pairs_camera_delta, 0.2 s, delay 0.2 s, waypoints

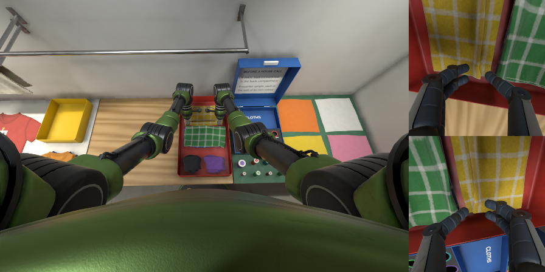R 89 -113 1022, 0 22 98, 0 -98 22, 29, tips 0 -24 146, 12 23 147, -12 23 147. L -100 -113 1022, -1 22 98, 0 98 -22, 28, tips 0 23 146, 12 -22 146, -12 -22 146. Base. Head 0 69. Camera 976, 0 -36 -93

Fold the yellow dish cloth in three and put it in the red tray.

R: position x=+0 y=-1 z=+2 rotation rx=-2.6 ry=+0.0 rz=+0.0 grip=-1 thumb thumb_x=+0 thumb_y=+0 thumb_z=+0 index index_x=+0 index_y=+0 index_z=-1 middle middle_x=+0 middle_y=+0 middle_z=-1 | L: position x=+1 y=-2 z=+1 rotation rx=-2.1 ry=-0.2 rz=-0.5 grip=+1 thumb thumb_x=+0 thumb_y=+0 thumb_z=+0 index index_x=+0 index_y=+0 index_z=+0 middle middle_x=+0 middle_y=+0 middle_z=+0 | base forward=+0 left=+0 turn_left=+0.0 | head pan=+0.1 tilt=-0.1
